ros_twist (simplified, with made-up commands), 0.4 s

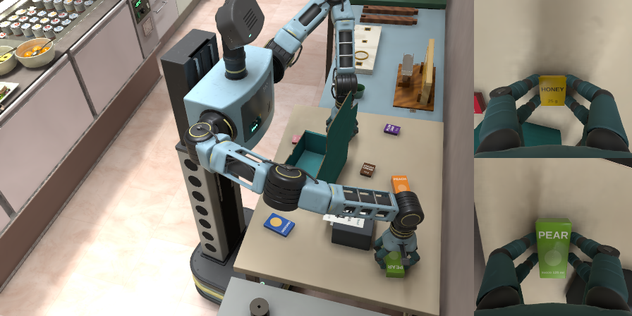R 612 -181 823, 0 0 -100, -92 -40 0, 42, tips 19 -29 131, 19 30 131, -19 29 131, -19 -29 131. L 305 264 817, 0 0 -100, 94 34 0, 33, tips 19 24 131, 19 -25 131, -19 -25 131, -19 24 130. Base. Camera 660 -951 1937, -40 59 -70, 87 48 -10

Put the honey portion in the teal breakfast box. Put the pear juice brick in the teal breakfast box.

right_twist: {linear: {x: -0.014, y: -0.032, z: 0.124}, angular: {x: 0.08, y: 0.04, z: -0.15}}
right_gripper: {position: 0.027}
right_thumb: {thumb_x: 0.000, thumb_y: 0.000, thumb_z: 0.000}
right_index: {index_x: 0.000, index_y: 0.000, index_z: 0.000}
right_middle: {middle_x: 0.000, middle_y: 0.000, middle_z: 0.000}
right_ring: {ring_x: 0.000, ring_y: 0.002, ring_z: -0.001}
left_twist: {linear: {x: 0.006, y: 0.021, z: 0.091}, angular: {x: -0.03, y: 0.00, z: -0.18}}
left_gripper: {position: 0.018}
left_thumb: {thumb_x: 0.000, thumb_y: 0.000, thumb_z: 0.000}
left_index: {index_x: 0.000, index_y: 0.000, index_z: 0.000}
left_middle: {middle_x: 0.000, middle_y: 0.000, middle_z: 0.000}
left_ring: {ring_x: 0.000, ring_y: 0.000, ring_z: 0.000}
cmd_vel: {linear: {x: 0.000, y: 0.000}, angular: {z: 0.000}}
